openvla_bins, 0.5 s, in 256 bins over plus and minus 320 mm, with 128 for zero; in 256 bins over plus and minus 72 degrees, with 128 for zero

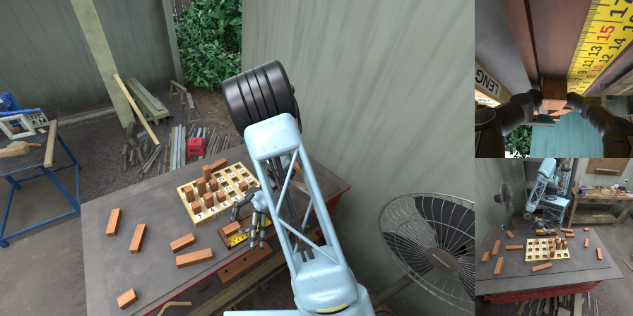R 3 267 859, -60 78 18, 53 55 -64, 28, tips 0 -26 176, 30 121 160, 0 25 178, -30 120 161. Base. Camera 823, 0 -76 -65

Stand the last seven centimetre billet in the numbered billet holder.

130 113 120 134 120 127 17 128 136 124 128 123 132 128 117 121 128 122 133 128 128 128
